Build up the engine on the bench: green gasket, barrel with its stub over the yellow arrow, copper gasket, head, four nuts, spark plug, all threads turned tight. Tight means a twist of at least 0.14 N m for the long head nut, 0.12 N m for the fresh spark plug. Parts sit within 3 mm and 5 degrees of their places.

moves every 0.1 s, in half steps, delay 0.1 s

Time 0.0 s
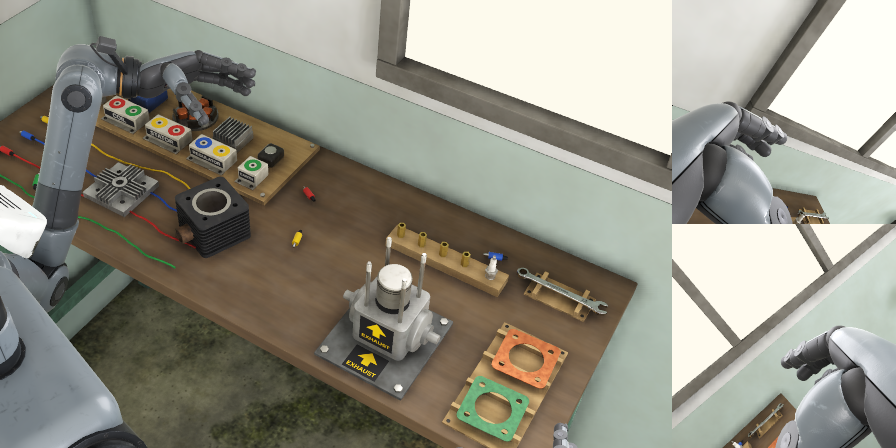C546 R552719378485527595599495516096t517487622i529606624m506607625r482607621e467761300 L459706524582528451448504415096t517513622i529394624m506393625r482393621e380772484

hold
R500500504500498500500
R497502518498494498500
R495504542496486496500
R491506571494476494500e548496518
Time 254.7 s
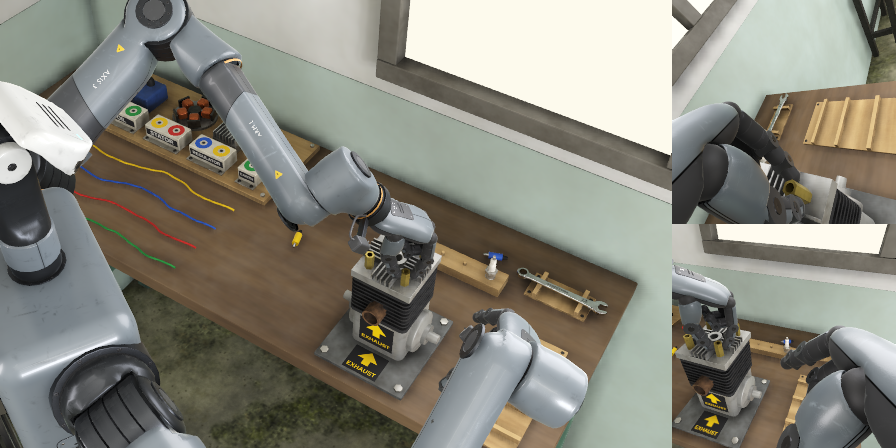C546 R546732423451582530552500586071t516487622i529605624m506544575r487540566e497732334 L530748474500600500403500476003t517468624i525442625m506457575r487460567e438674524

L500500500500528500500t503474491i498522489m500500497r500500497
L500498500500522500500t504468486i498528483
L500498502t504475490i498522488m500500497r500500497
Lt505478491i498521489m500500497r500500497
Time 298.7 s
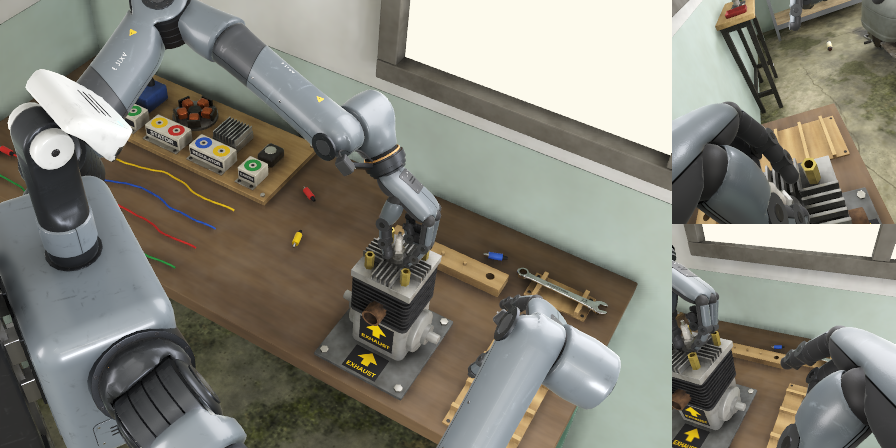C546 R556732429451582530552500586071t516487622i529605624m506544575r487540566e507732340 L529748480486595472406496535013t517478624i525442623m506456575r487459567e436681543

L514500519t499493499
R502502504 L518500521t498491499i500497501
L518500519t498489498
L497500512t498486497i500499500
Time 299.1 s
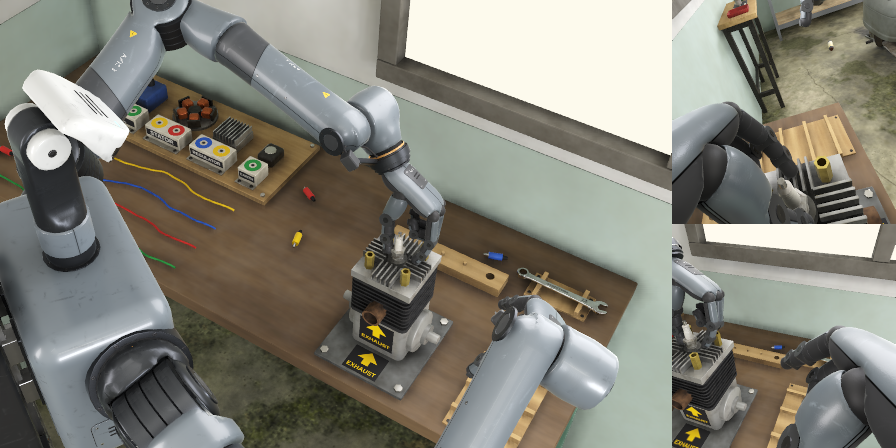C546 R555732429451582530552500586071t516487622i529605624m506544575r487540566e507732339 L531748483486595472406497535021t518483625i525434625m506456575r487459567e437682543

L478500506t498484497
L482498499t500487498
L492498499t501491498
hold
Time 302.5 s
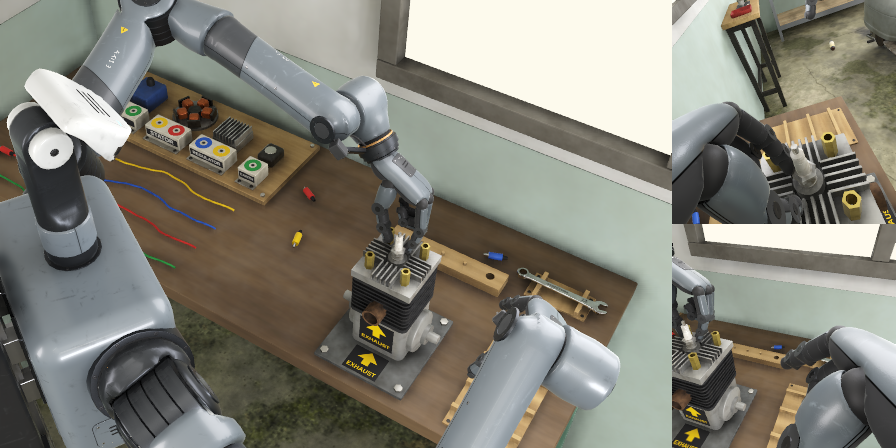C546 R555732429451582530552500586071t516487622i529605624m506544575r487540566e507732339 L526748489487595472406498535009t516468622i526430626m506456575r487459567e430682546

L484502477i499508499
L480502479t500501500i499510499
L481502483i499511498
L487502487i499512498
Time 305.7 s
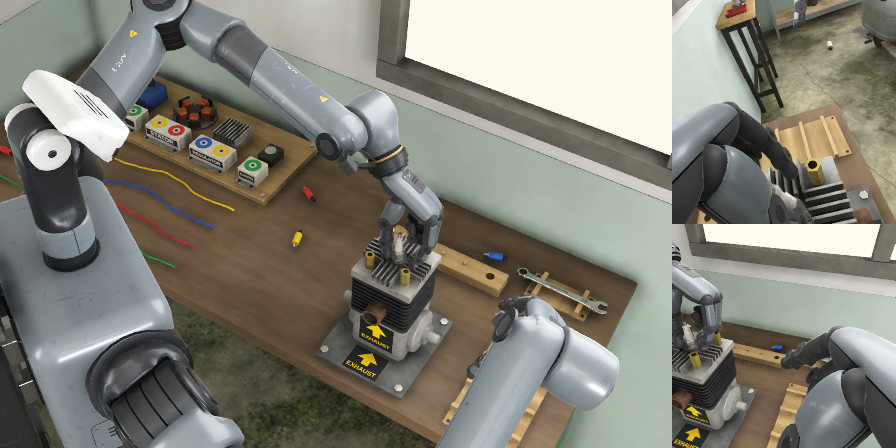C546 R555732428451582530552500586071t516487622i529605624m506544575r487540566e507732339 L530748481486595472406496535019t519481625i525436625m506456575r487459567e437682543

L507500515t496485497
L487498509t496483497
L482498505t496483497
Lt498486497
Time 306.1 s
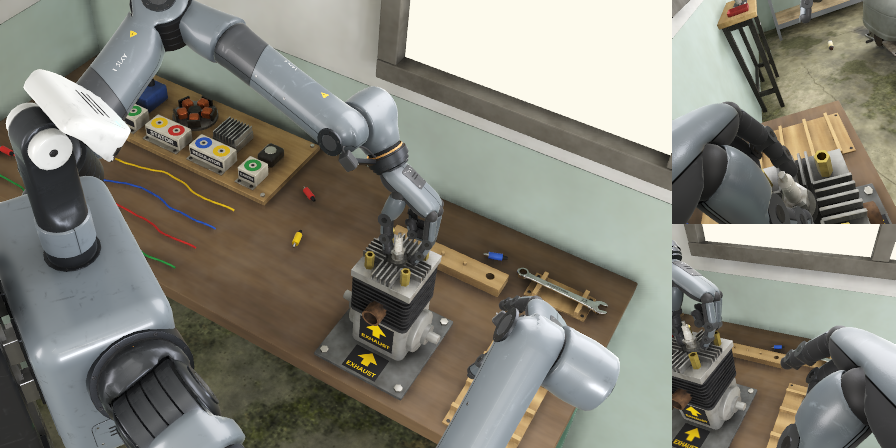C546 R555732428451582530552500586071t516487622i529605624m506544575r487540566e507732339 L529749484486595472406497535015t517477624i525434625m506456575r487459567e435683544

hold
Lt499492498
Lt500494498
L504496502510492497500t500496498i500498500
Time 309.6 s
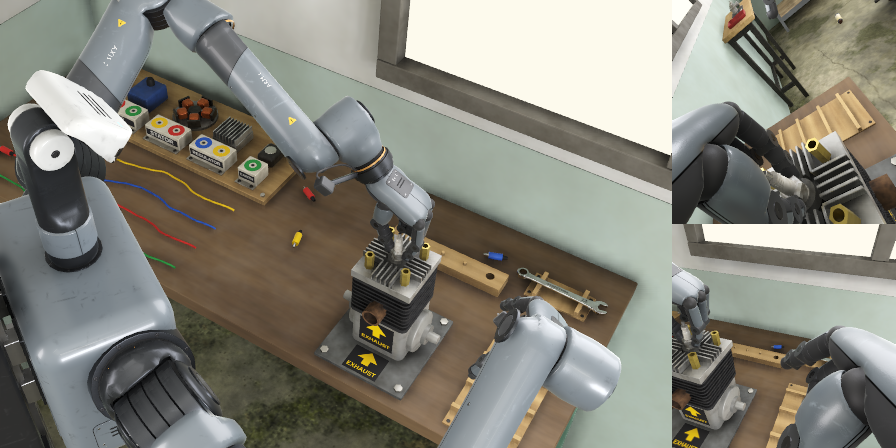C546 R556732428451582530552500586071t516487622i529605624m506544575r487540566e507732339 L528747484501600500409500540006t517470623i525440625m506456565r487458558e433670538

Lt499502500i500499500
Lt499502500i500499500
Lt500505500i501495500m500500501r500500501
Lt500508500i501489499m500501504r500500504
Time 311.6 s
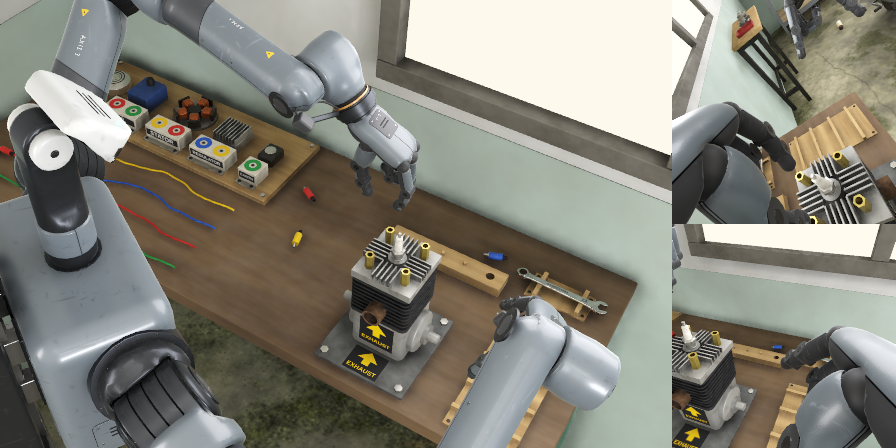C546 R555732429451582530552500586071t516487622i529605624m506544575r487540566e507732339 L519722489500600500409500541021t517480623i526428624m506456575r487460566e419666540

hold
hold
hold
hold
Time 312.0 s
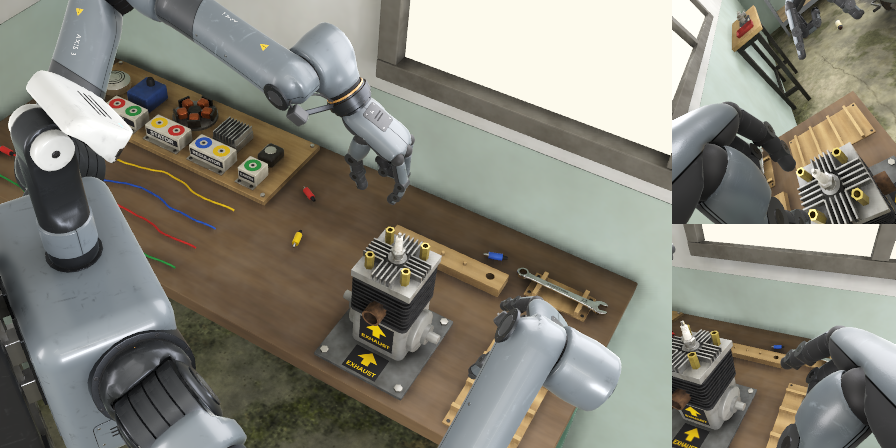C546 R556732429451582530552500586071t516487622i529605624m506544575r487540566e507732340 L518721490500600500409500541021t517480623i526428624m506456575r487460566e417666541

hold
hold
hold
hold
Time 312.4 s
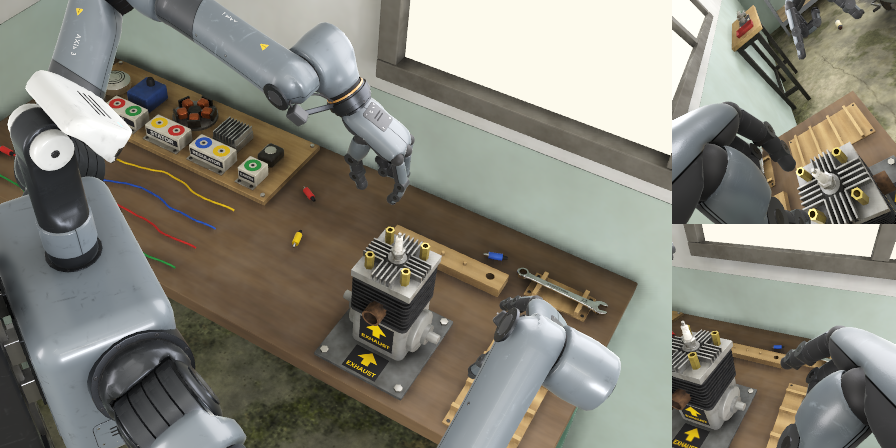C546 R556732429451582530552500586071t516487622i529605624m506544575r487540566e507732339 L518721490500600500409500541021t517480623i526428624m506456575r487460566e417666541

hold
L500498500
hold
hold
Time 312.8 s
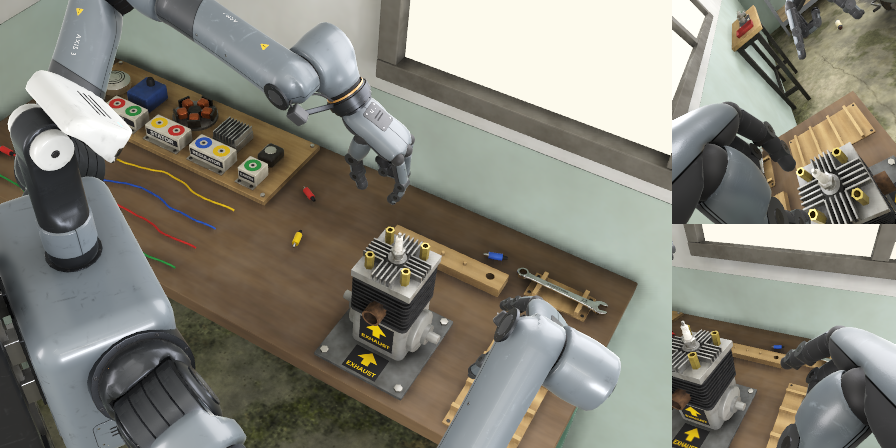C546 R555732429451582530552500586071t516487622i529605624m506544575r487540566e507732339 L518721490500600500409500541021t517480623i526428624m506456575r487460566e417666541

done
